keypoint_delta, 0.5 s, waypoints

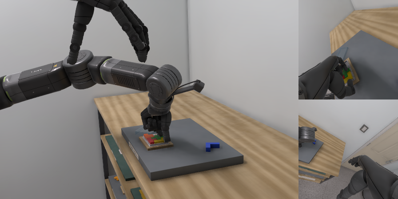R -75 62 571, 0 100 0, 100 0 4, 96, tips 15 -12 123, 21 106 124, 4 106 125, -13 107 122, -28 104 102. L 19 360 941, 2 100 0, 26 0 -97, 17, tips 18 -25 107, 17 -69 109, 6 -45 62, -10 -43 56, -22 -42 51. Camera 401, -1 24 97, 100 6 0

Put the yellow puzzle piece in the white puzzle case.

R500500500500500500500500500 L504482499500501485499501513t498509500i499490499m500501510r500502508l500502505
